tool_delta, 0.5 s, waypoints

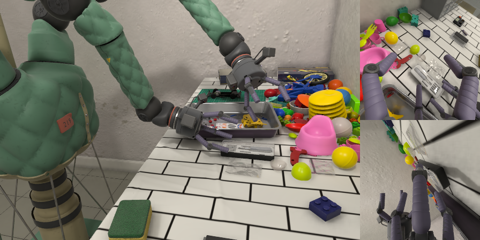R 114 346 676, 92 29 -27, -28 96 8, 78. L 209 269 671, 25 57 -78, -59 -55 -59, 102. Camera 399, -3 39 92, 100 7 0

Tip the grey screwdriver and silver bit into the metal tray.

R500523514508502501484 L489506519481483517500
